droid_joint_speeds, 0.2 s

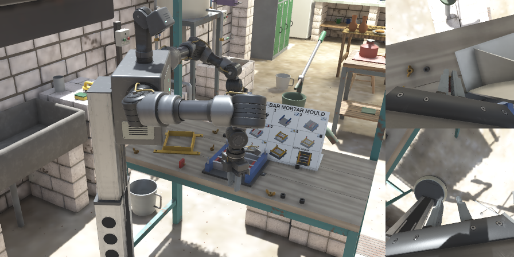R joints 103 27 -121 129 -63 -6 -25, 401 -200 1072, 0 0 -100, 53 -85 0, 32. L joints 87 71 -112 94 -57 -15 -32, 474 580 1003, 21 15 -97, 60 -80 1, 7. Torso joints 916. Base. Camera 296 -1504 1933, -4 90 -43, 100 4 1

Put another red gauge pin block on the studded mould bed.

[-0.01, 0.00, 0.00, 0.00, 0.00, -0.01, 0.00, 0.71, 0.08, -0.50, -0.06, 0.17, -0.52, -0.20, 1.99, 1.00, 0.003, 0.000, 0.000, 0.00]
